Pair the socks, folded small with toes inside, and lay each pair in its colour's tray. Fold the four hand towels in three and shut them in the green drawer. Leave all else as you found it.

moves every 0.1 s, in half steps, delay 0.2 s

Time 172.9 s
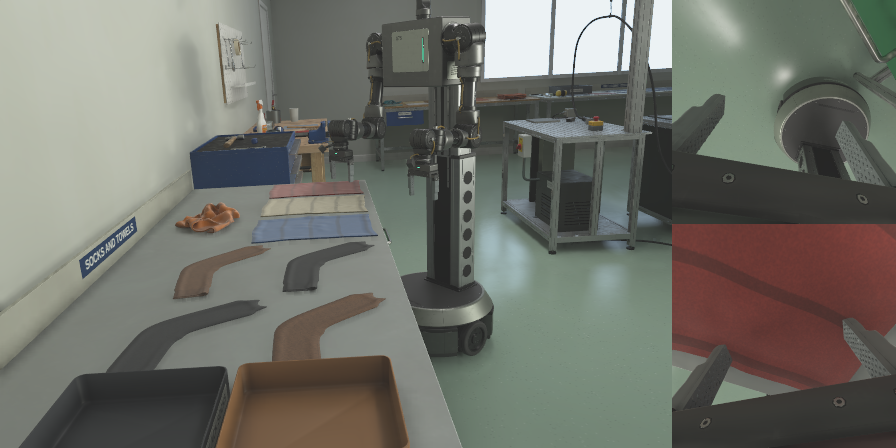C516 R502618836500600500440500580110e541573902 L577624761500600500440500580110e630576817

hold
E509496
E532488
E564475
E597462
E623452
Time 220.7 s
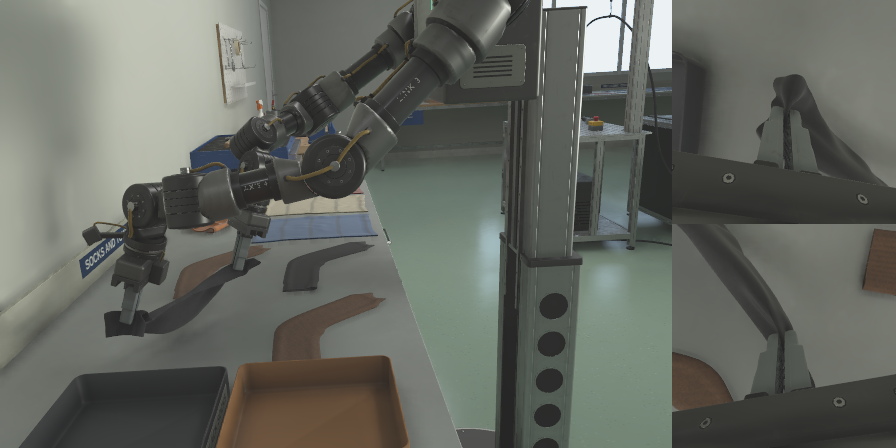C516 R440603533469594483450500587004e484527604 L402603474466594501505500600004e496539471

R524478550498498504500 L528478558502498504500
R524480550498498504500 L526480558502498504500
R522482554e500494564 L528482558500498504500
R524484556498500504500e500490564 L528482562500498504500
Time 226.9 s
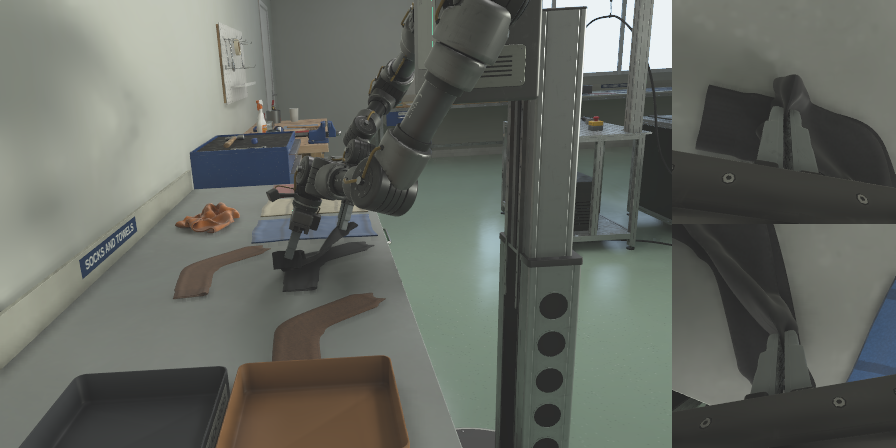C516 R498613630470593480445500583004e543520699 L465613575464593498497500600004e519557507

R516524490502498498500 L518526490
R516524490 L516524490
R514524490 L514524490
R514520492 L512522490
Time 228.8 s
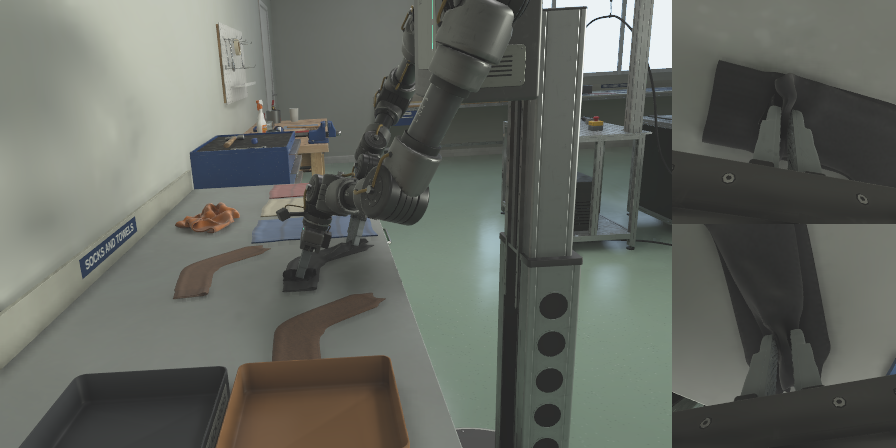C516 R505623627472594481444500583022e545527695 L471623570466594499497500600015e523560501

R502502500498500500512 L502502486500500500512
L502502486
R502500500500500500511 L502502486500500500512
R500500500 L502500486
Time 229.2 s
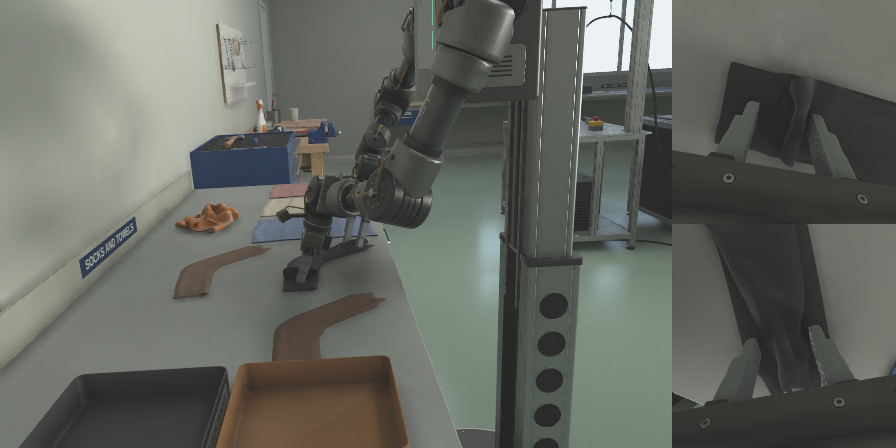C516 R505623627472594481444500583048e546528695 L471623567466594499497500600048e524561499

L502500486
hold
R500500500
hold
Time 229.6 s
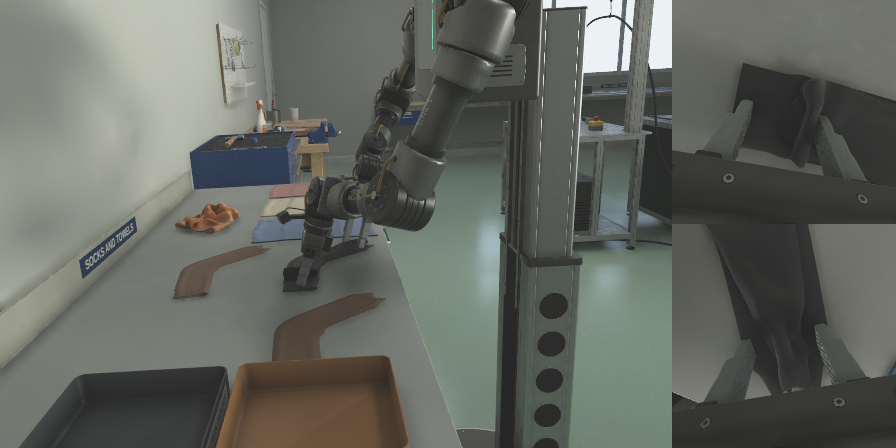C516 R505623627472594481444500583060e546528695 L472623564466594499497500600060e525561496

hold
hold
L500500498
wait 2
L500500496500498500500
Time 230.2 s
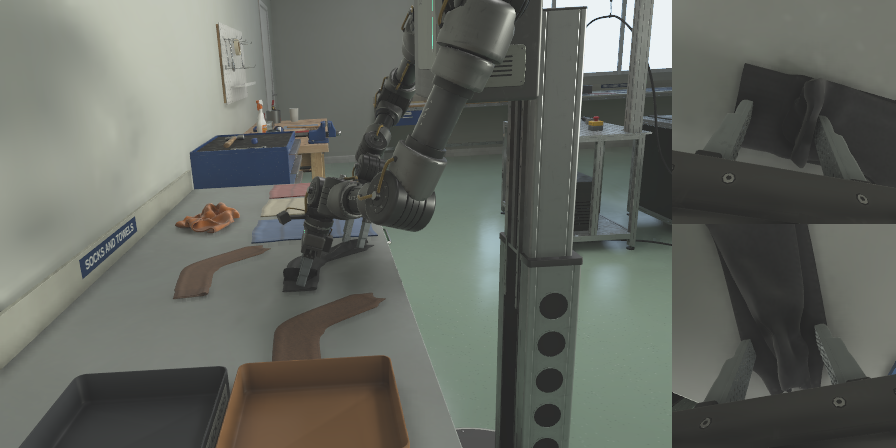C516 R505624627472594481444500583060e546528695 L472623564466594499497500600060e525561496

L500500494
L502498492
L502498488
L500500486
L500500482
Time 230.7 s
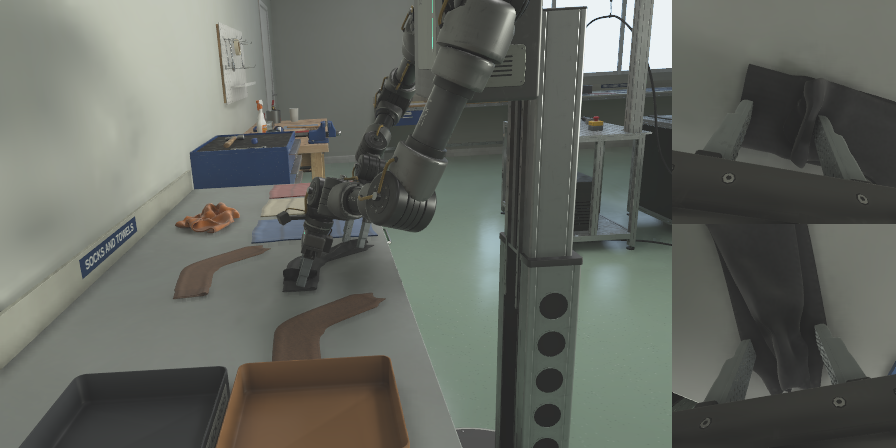C516 R505624627472594481444500583060e546528695 L472623563466594499496500600060e525562495

L500500478
L500500474
L502500474
L502500470
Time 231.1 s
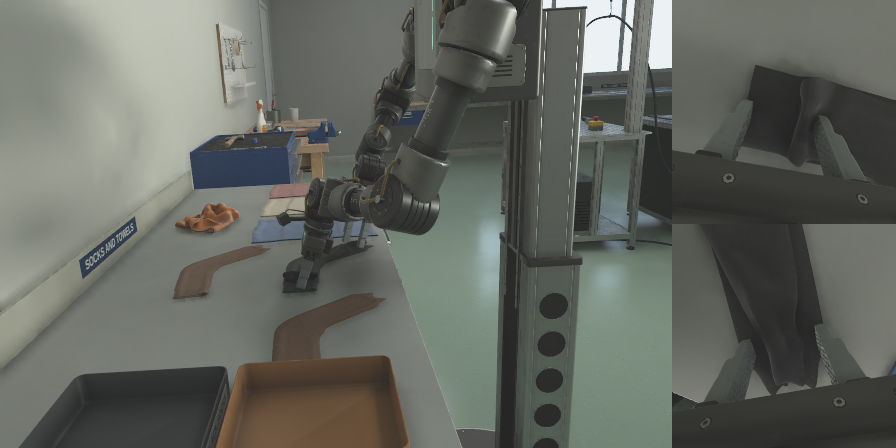C516 R505624627472594481444500583060e546527695 L472623559466594499496500600060e526562492

L502500466
L500500464
L500500460
L502500456
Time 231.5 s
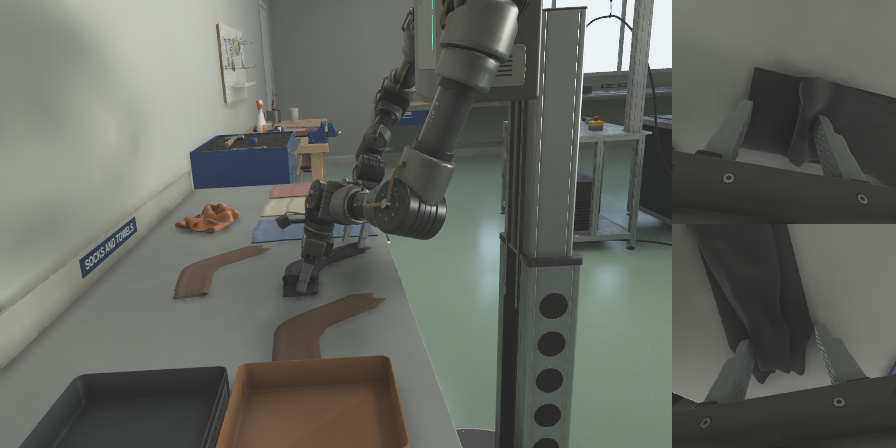C516 R505624627472594481444500583060e546527695 L472623555466594499496500600060e529563487

L504500454
L502500464
hold
hold
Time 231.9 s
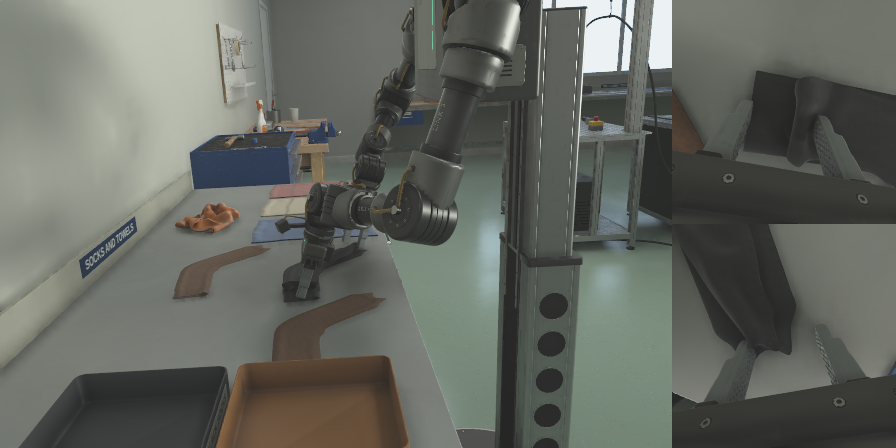C516 R505624627472594481444500583060e546528695 L473623545466594499496500600060e532564480

hold
hold
R502498500498500502497
R504484498494498508500
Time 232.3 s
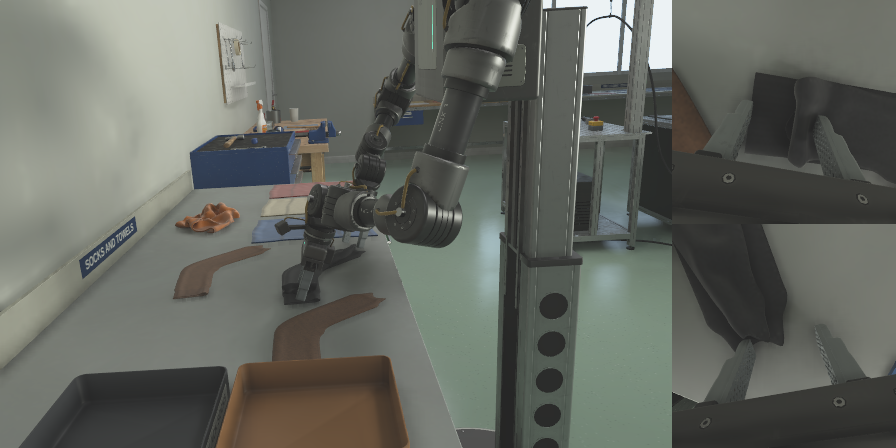C516 R505624627472594481444500583060e546527695 L473623543466594499496500600060e533564478

R508470498490494514495
R506468498486490518500 L500500500
R502476496484488522500
R496488482482486522500
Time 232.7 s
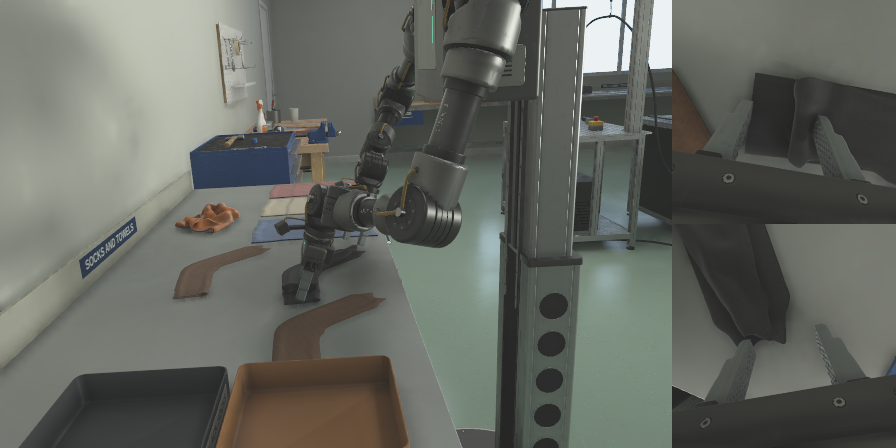C516 R506621627468592477443500582060e549525697 L473623543466594499496500600060e533564478

R494494466482484522495
R490498458480482524500
R492504460480482524500
R496520474484488518500
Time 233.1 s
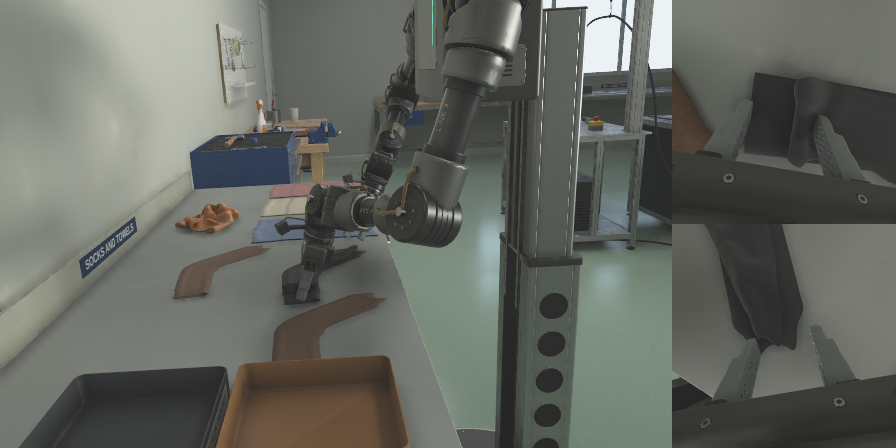C516 R505617623458583463435501576050e554524699 L473623543466594499496500600060e533564478

R500532490488496512500
R500526498
R500512502498500504500
R500502500
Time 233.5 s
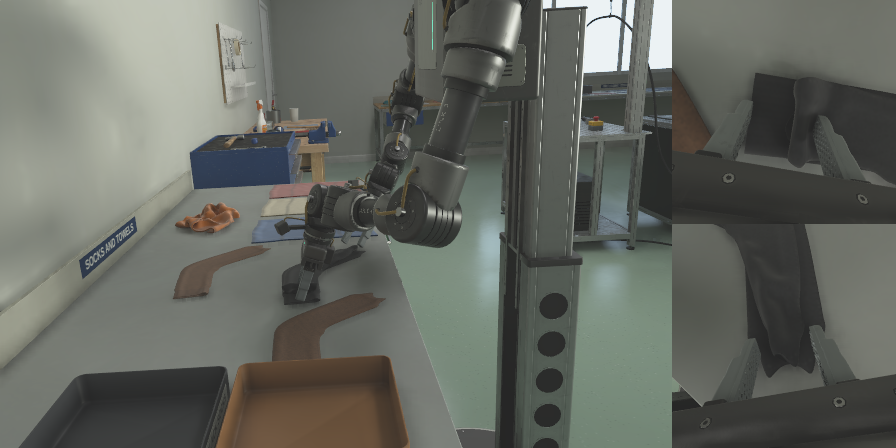C516 R504621617452572450428500570050e556529696 L473623543466594499496500600060e533564478

hold
hold
R496502496500500498500
R492504494
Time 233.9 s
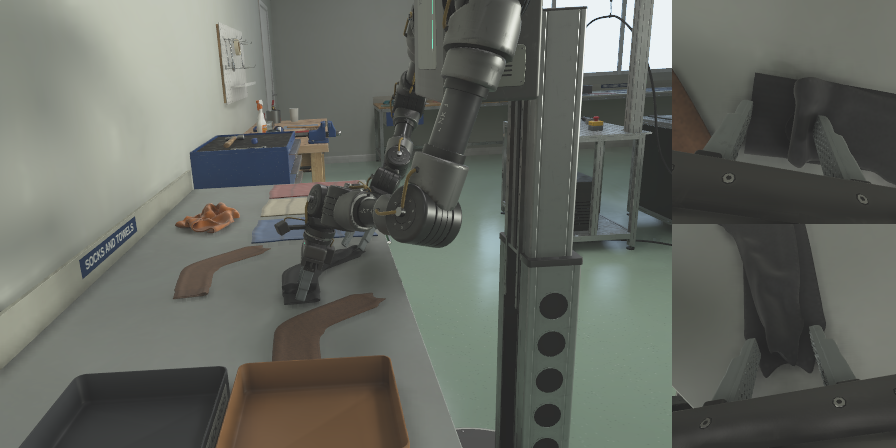C516 R504622618450570449428500570050e557530695 L473623543466594499496500600060e533564478

R494504494
R498502498
hold
hold
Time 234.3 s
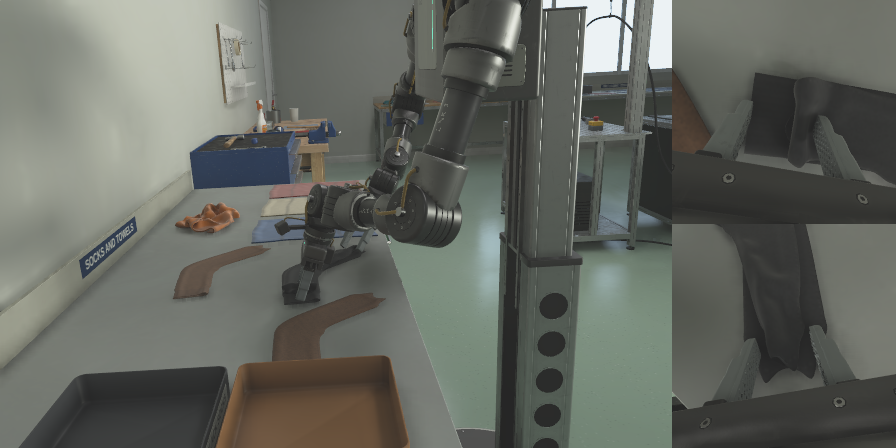C516 R503623617451571449428501570050e556531695 L473623543466594499496500600060e533564478

R500500500
R498502498
R498504498
R498504498
R498502496
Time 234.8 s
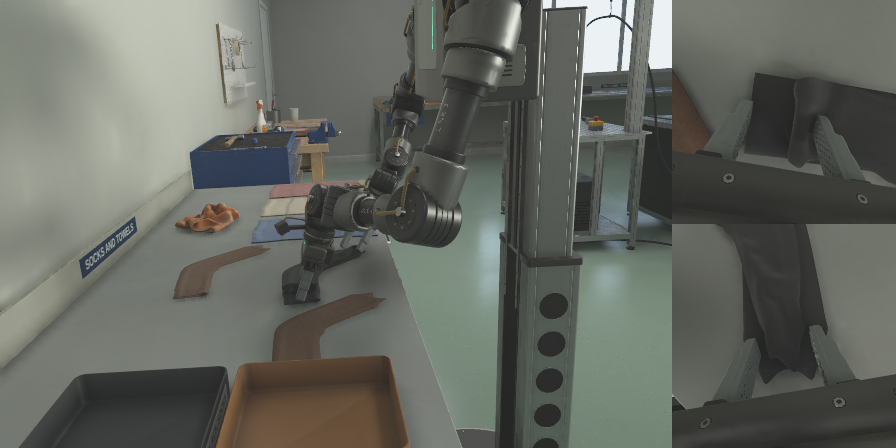C516 R503623617451571449428500570050e556531695 L473623543466594499496500600060e533564478

R496502496
R496504496
hold
R498504498
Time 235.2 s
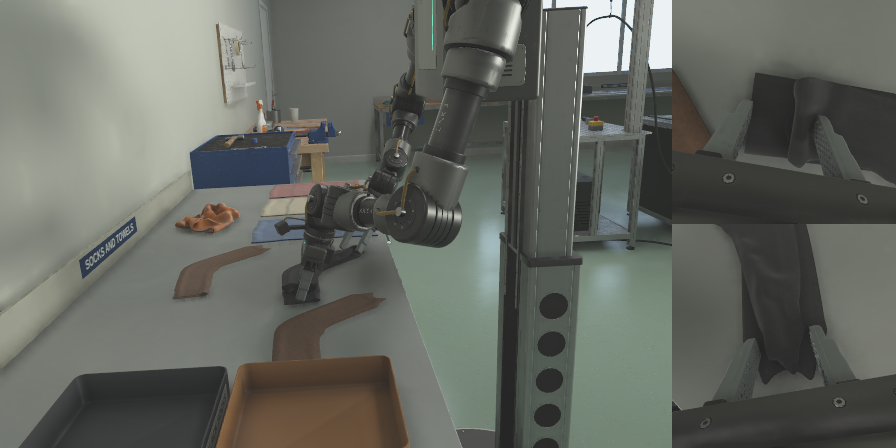C516 R503624616451571449428500570050e556532694 L473623543466594499496500600060e533564478

hold
R500504498
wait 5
R500504498500500498490
R500506498500500498490
R500504500500500500490
hold
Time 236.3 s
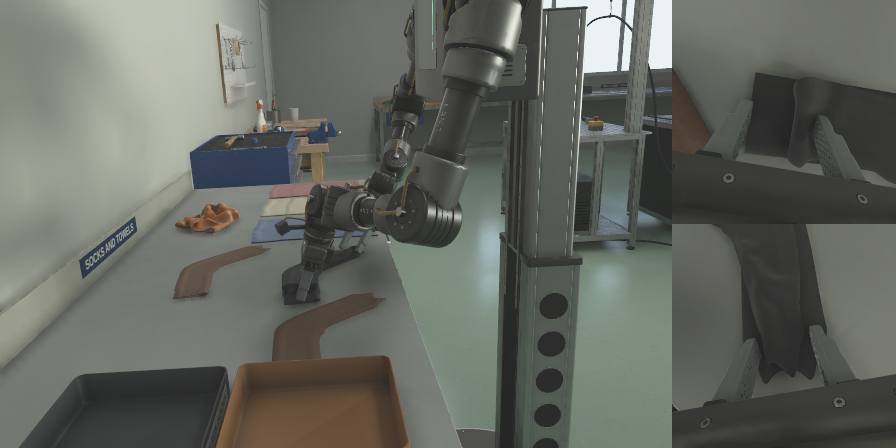C516 R502624616451571449428500570050e556532694 L473623543466594499496500600060e533564478

R500506500
hold
R502506498502500498497
hold
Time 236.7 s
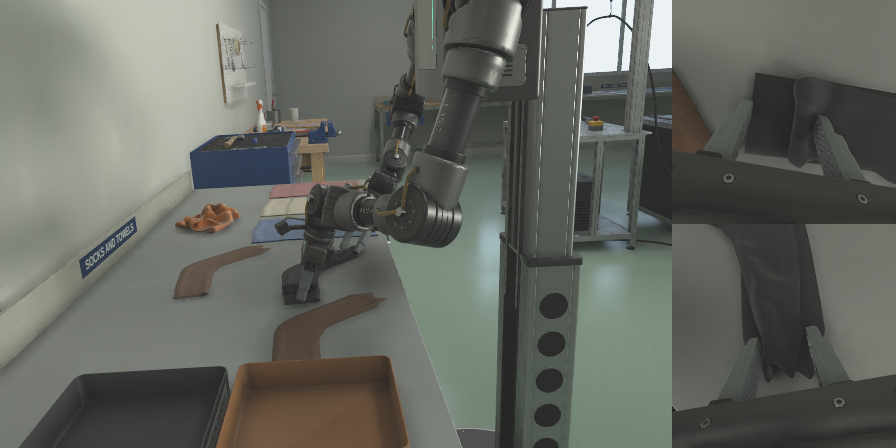C516 R502624616450570449428500570040e556532694 L473623543466594499496500600060e533564478

hold
hold
R500506500500500498490
R500506500500500498490
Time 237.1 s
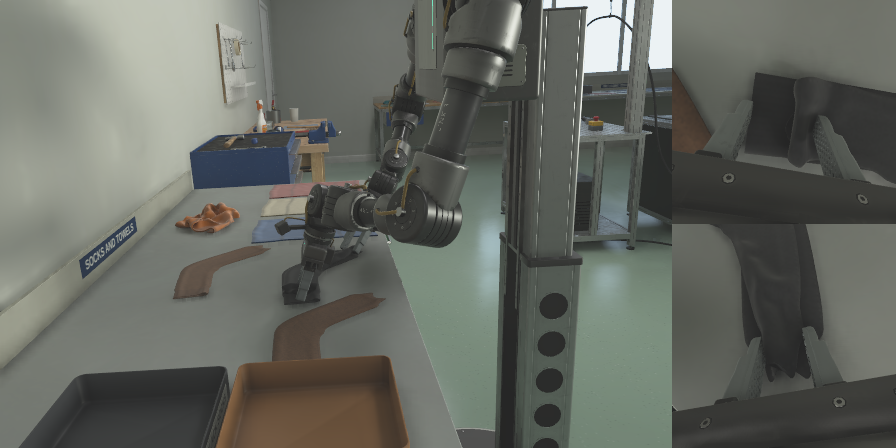C516 R502624615451571449428500570037e556532694 L473623543466594499496500600060e533564478

R502506502500500500497
hold
R502506500502500498490
R500506500502500498490
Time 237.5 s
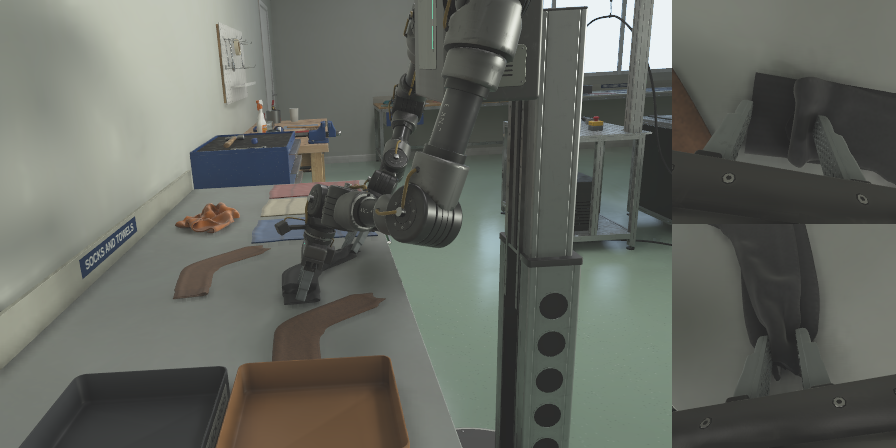C516 R502624615450570449429500570024e556532694 L473623543466594499496500600060e533564478

R500506500502498498497
hold
hold
R502506500
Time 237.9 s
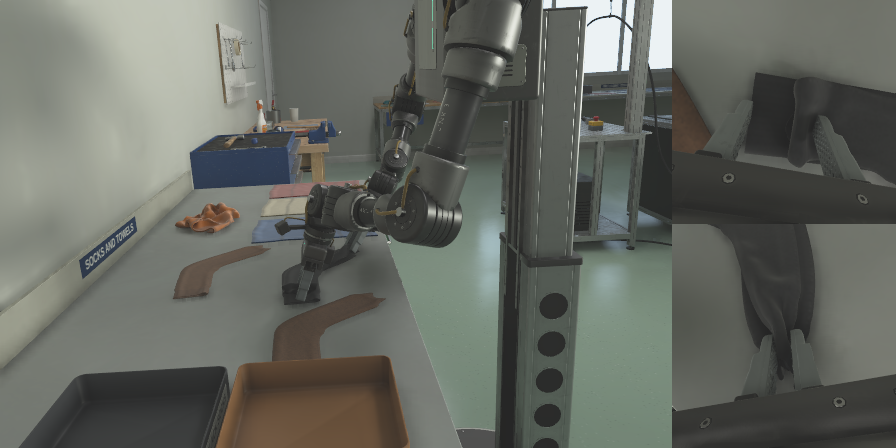C516 R502624615451571449428500570015e556532694 L473623543466594499496500600060e533564478

R502506500500500500494
R502506500500500500494
hold
hold
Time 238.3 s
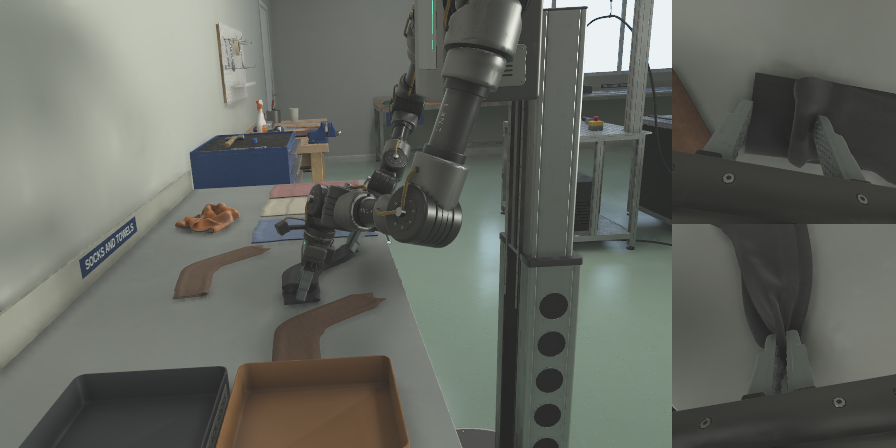C516 R502624615451570449428500569007e556532694 L473623543466594499496500600060e533564478

hold
hold
R500508500
hold
R502506500
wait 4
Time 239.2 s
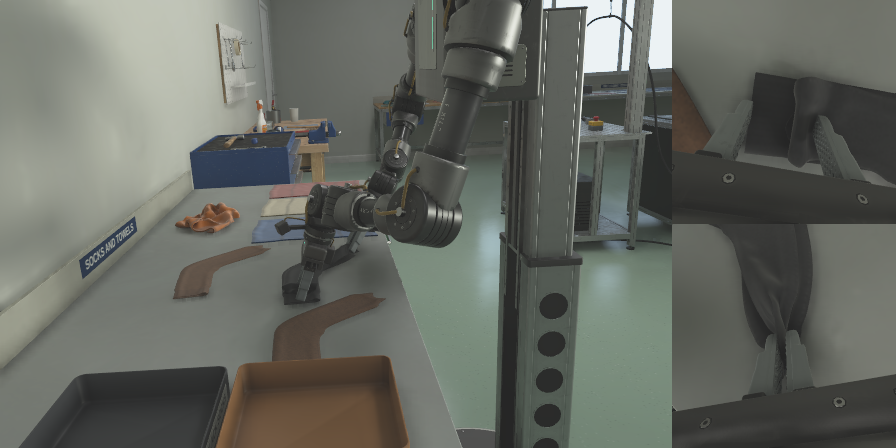C516 R502624615450570449428500570007e556532693 L473623543466594499496500600060e533564478

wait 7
R500508500
hold
R502506500
hold
hold
hold
hold
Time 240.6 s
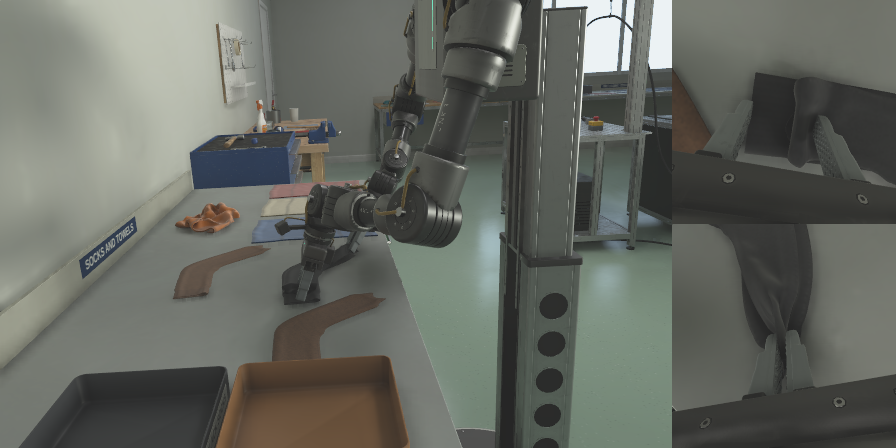C516 R502624615450570449428500570007e556532693 L473623543466594499496500600060e533564478

hold
hold
hold
hold
R500508500
hold
R502506500
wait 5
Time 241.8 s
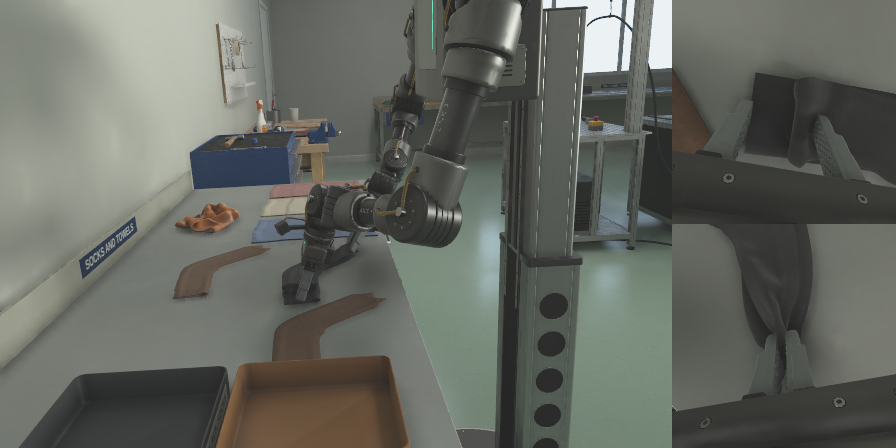C516 R502624615450570449428500570007e556532693 L473623543466594499496500600060e533564478

hold
hold
R500508500
hold
R502506500
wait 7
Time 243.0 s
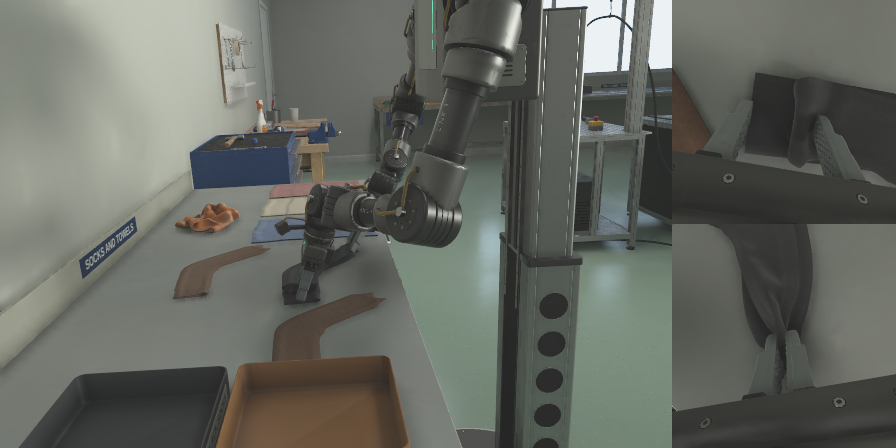C516 R502624615450570449428500570007e556532693 L473623543466594499496500600060e533564478

hold
R500508500
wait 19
L498502496500502500496
L498502494498502500491
L500502492
L500502492500500500494
L500502490
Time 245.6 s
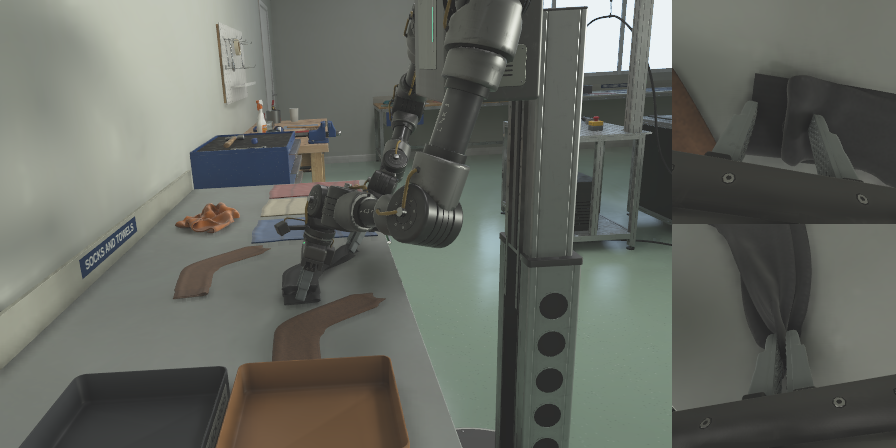C516 R502624615451570449428500569007e556532693 L473624542466594499497500600051e533564478

L500500490500500500495
L500500490
L500500490500500500494
L500502488
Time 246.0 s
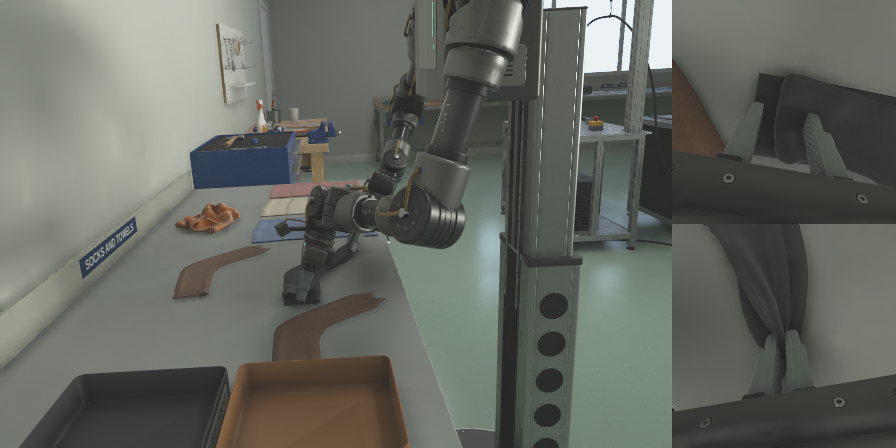C516 R502624615451570449428500569007e556532693 L473624540466594499497500600040e534564476

L500502486500500500495
L500502486
L500500486500500500495
L500500486
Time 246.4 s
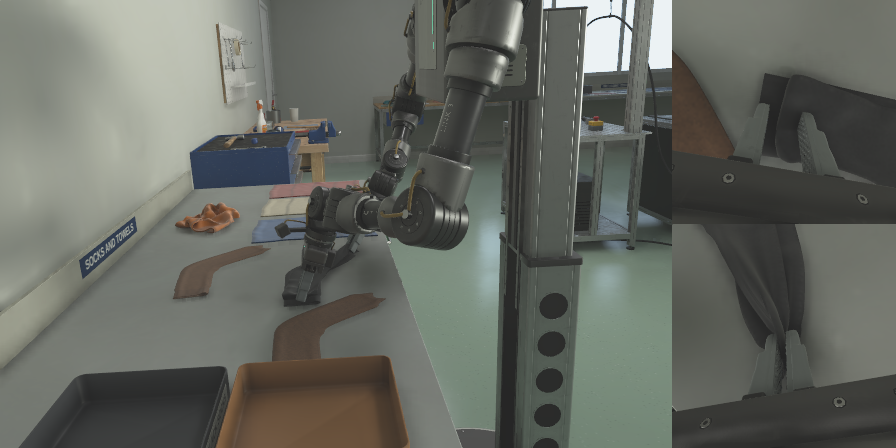C516 R502624615451570449428500569007e556532693 L473624538465594499497500600030e535564475

L500502486498500500494
L500502486
L498502484500500500494
L500502482
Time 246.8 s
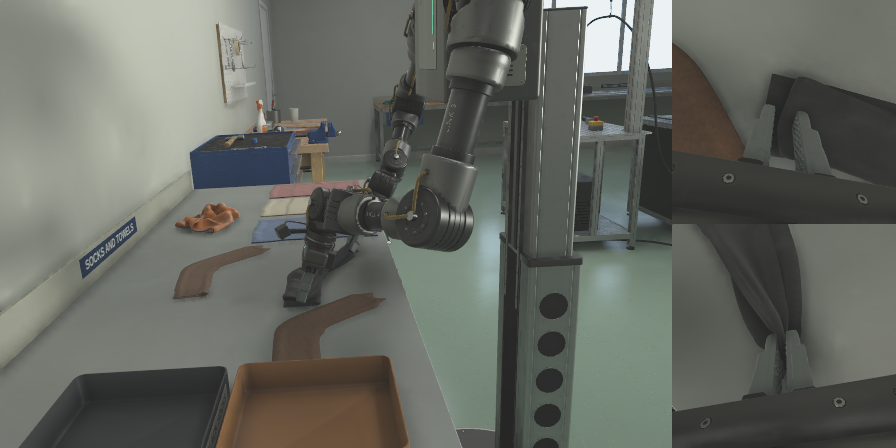C516 R502624615451570449428500569007e556532693 L473623535465594499497500600019e536565473

L500500484
L500500490
hold
hold
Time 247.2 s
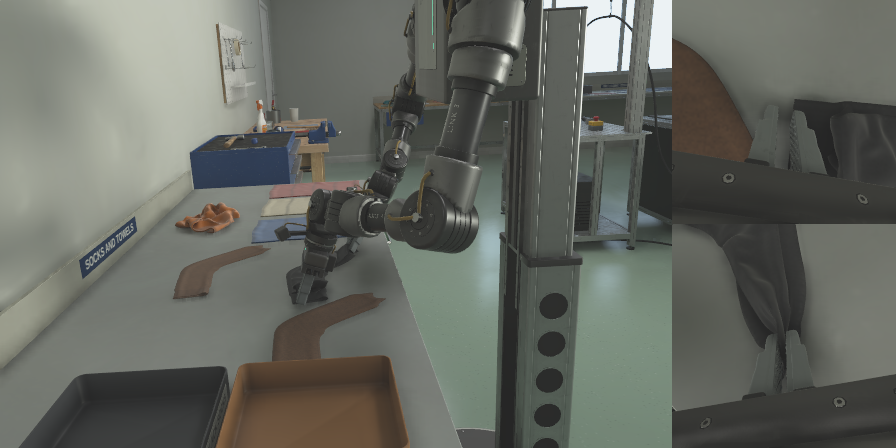C516 R502624615451570449428500569007e556532693 L474624532465594499497500600013e538565470

hold
hold
hold
L498502502
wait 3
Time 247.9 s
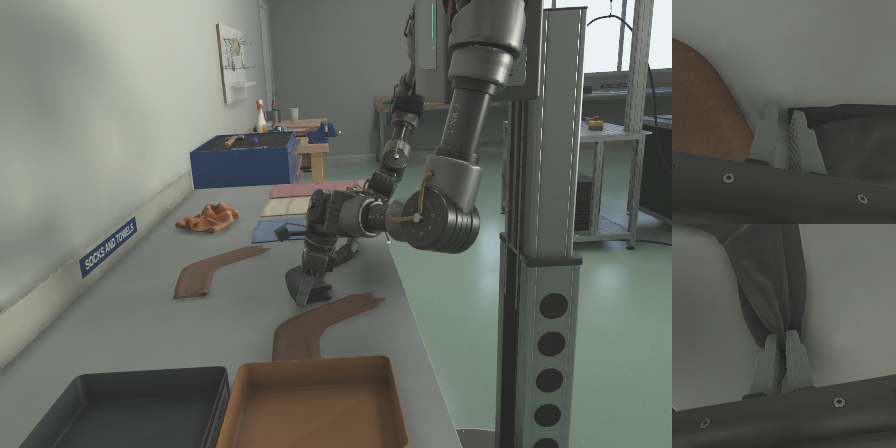C516 R502624615451570449428500569007e556532693 L474624531465594499497500600013e538565470

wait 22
L500472494500500498507
L500448484500500498509
L500446474
L500462468
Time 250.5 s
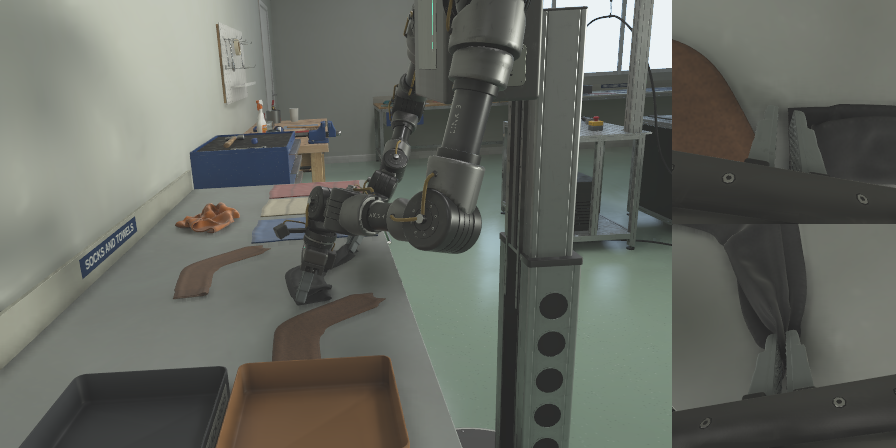C516 R502624615451570449428500569007e556532693 L473620531466594499497500600020e539565471

L498472462
L496476456498500500504
L496478448
L498480442
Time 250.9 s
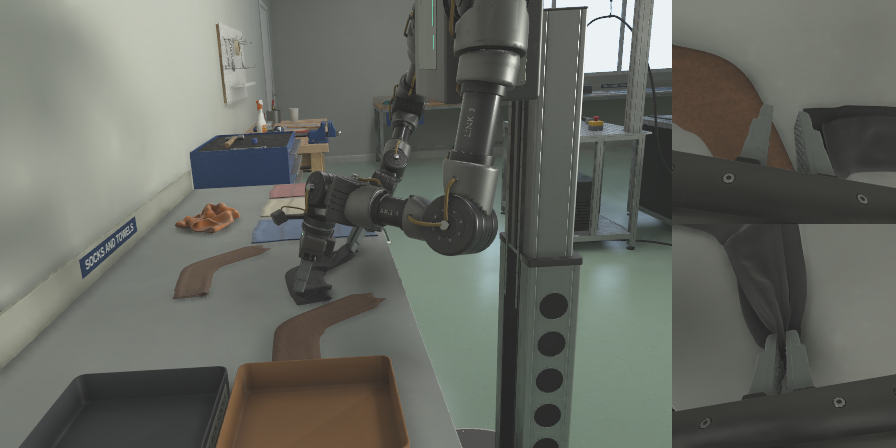C516 R502624615450570449428500570007e556532693 L474613525466594499497500600022e547567472

L498482436
L496484428500500500504
L495486422
L495488416
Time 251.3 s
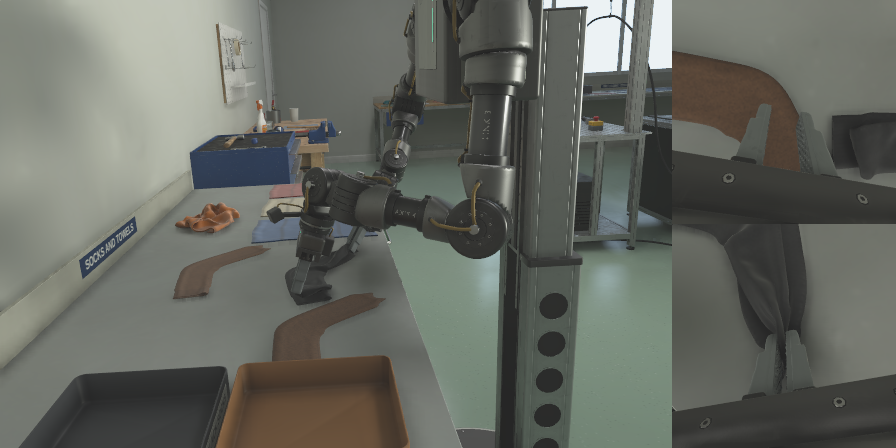C516 R502624615450570449428500569007e556532693 L473608512466594499497500600031e556568474

L495490408
L495492400498498500504
L495494392
L495494394
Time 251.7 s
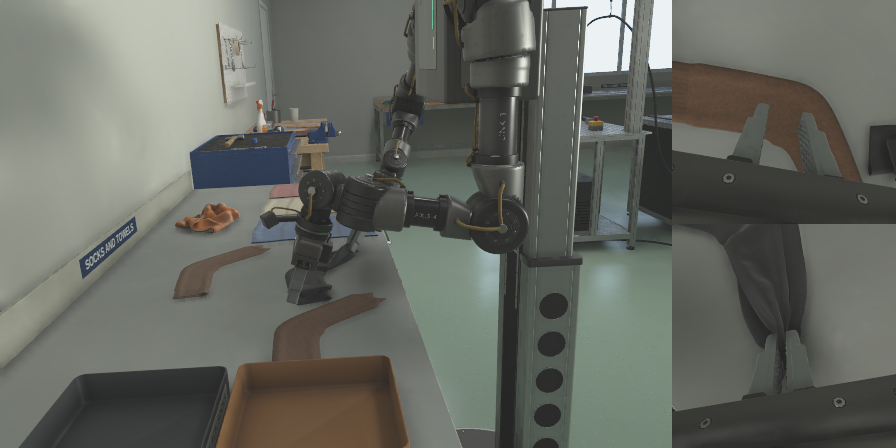C516 R502624615450570449428500570007e556532693 L473606494467594500497499600035e565570485

L496498432
L498498472
hold
R502508500502500498500
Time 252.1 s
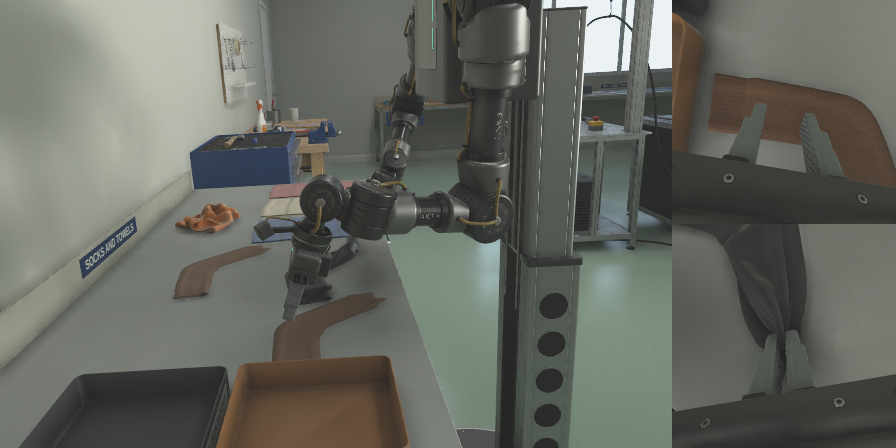C516 R502624615451570449428500569007e556532693 L472605477467594499497499600034e561569500

hold
hold
hold
hold
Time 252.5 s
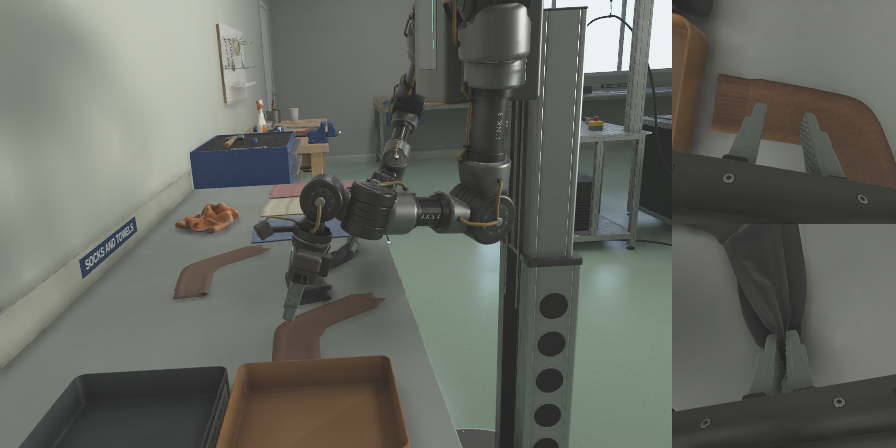C516 R502624615451570449428500570007e556532693 L472605477467594499497500600034e562569499

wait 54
R494496492506500494500
R486482484510500488500
R480472478512500486500
R480470478512500488500
